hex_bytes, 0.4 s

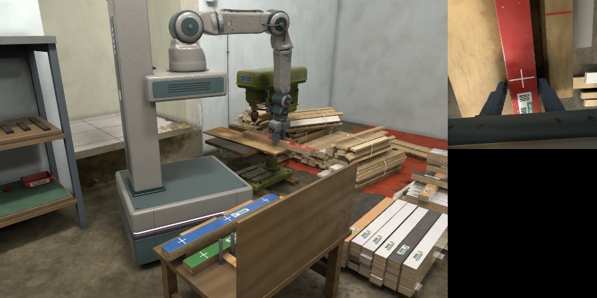R 268 510 1573, -1 99 15, 76 -9 64, 50. Base. Camera 831, 0 33 94, 100 1 0

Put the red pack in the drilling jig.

89E85D7AF653A5188D8CA800800800
